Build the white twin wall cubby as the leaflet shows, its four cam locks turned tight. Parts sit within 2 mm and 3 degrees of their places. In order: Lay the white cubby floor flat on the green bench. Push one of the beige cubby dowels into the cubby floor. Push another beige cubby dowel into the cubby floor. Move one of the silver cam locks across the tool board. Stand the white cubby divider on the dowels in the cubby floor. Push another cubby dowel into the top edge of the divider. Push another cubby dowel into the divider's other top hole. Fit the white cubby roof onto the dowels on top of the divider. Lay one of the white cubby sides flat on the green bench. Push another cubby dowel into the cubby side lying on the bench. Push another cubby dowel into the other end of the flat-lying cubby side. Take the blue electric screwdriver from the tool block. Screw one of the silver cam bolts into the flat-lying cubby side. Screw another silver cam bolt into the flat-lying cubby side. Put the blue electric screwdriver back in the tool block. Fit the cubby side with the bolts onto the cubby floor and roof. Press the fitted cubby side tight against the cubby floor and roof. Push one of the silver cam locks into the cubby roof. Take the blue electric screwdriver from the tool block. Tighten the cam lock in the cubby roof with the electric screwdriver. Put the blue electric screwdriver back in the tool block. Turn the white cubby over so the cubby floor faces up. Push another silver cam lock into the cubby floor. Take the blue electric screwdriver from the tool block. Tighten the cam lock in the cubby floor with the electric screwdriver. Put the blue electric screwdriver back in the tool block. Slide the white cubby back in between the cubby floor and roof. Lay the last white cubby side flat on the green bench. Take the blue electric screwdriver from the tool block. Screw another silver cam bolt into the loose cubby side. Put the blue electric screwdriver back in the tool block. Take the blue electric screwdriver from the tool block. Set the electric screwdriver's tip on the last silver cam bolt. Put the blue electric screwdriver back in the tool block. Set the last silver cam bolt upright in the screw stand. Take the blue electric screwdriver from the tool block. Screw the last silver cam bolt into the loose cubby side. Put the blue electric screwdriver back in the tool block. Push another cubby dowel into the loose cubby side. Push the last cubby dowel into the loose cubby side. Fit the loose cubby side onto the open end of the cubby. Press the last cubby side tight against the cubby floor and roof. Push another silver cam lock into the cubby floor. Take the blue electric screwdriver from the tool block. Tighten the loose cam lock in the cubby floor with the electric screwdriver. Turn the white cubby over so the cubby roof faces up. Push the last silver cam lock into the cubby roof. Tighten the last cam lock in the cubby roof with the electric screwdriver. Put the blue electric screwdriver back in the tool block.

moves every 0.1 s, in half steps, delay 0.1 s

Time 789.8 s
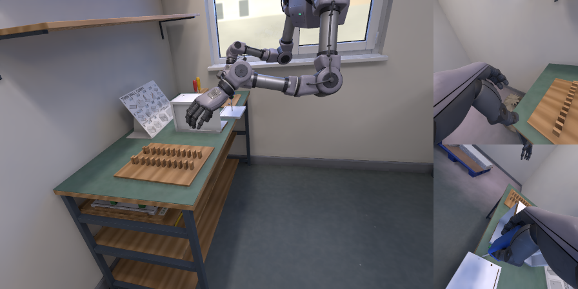C528 R512599627498600501463501407035t515520624i522569625m505570625r487567622l468564610e598563648 L473580452458590514572524565065t515494624i524413625m505413625r486414622l464413609e591562467

hold
R500498500
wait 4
R502498501
R504498502
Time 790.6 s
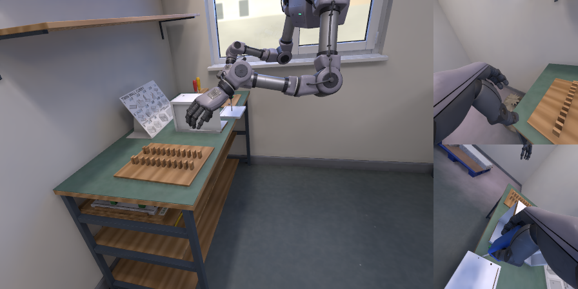C528 R512599627498600501463501407035t515520624i522569625m505570625r487567622l468564610e598563648 L473580452458590514572524565065t515494624i524413625m505413625r486414622l464413609e591562467

R504498502
hold
hold
R500498500
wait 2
R498498504
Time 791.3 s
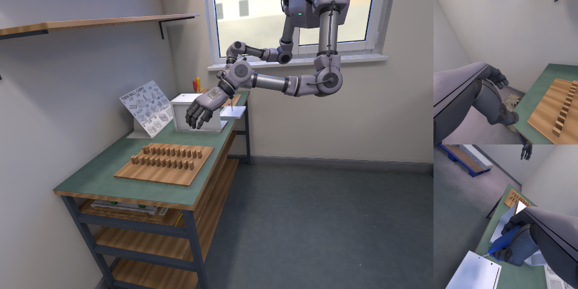C528 R512599628498600501463501407035t515520624i522569625m505570625r487567622l468564610e598562649 L473580452458590514572524565065t515494624i524413625m505413625r486414622l464413609e591562467

R495498507
hold
hold
hold
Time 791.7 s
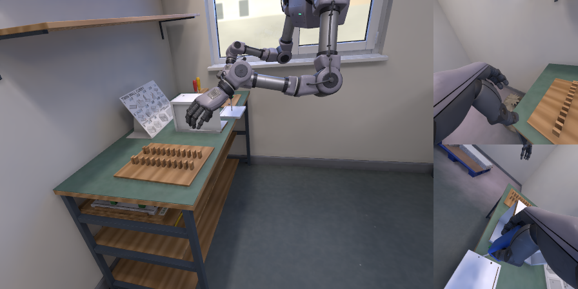C528 R512599628498600501463501407035t515520624i522569625m505570625r487567622l468564610e598562650 L473580452458590514572524565065t515494624i524413625m505413625r486414622l464413609e591562467

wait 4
R500498500
R501498498
R502500496
hold
R501500498
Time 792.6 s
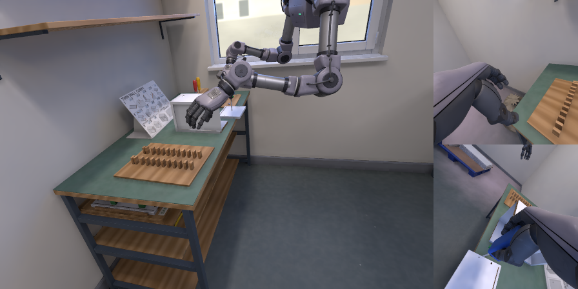C528 R512599628498600501463501407035t515520624i522569625m505570625r487567622l468564610e598562649 L473580452458590514572524565065t515494624i524413625m505413625r486414622l464413609e591562467

R501498498
R499500497
R499502497
R500504500
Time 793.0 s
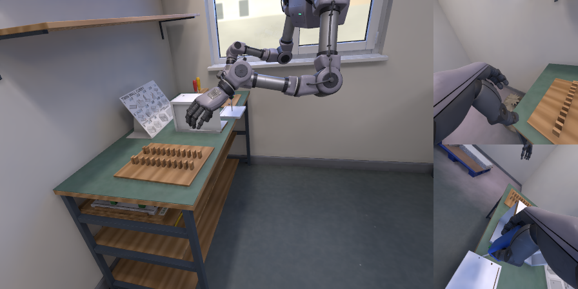C528 R512599627498600501463501407035t515520624i522569625m505570625r487567622l468564610e598563648 L473580452458590514572524565065t515494624i524413625m505413625r486414622l464413609e591562467

R500504500t503539486i499479493r499496499
Ri499479493r499496499
Ri499479493r499496499
Ri499479493r499495499
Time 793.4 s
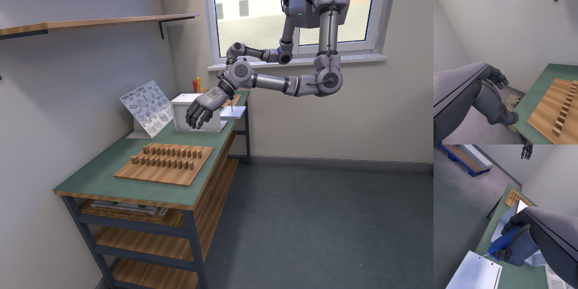C528 R512600627498600501463501407035t515520624i522569625m505570625r487567622l468564610e598563648 L473580452458590514572524565065t515494624i524413625m505413625r486414622l464413609e591562467

Ri499479493r499495499
Ri499479493r499495499
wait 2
R500492500
R500488500
R499490502
hold
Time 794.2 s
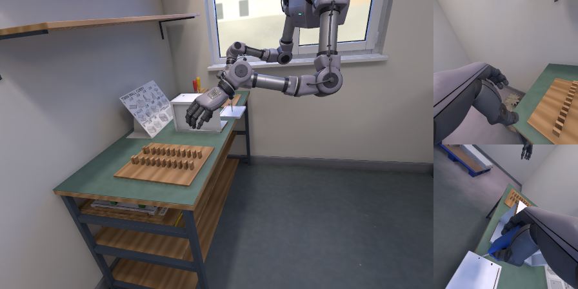C528 R512599627498600501463501407035t515520624i522569625m505570625r487567622l468564610e598563648 L473580452458590514572524565065t515494624i524413625m505413625r486414622l464413609e591562467

R500496500
hold
R500498500
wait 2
R497498503
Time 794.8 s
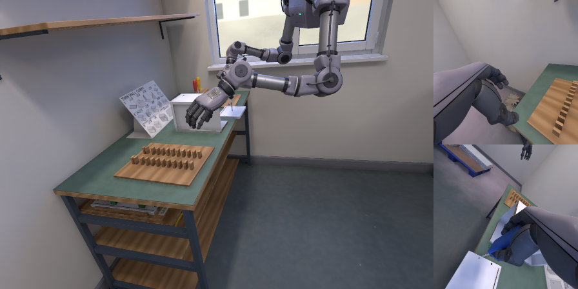C528 R512599627498600501463501407035t515520624i522569625m505570625r487567622l468564610e598563649 L473580452458590514572524565065t515494624i524413625m505413625r486414622l464413609e591562467

R495498507
hold
Ri499479493r499495499
Ri499479493r499495499
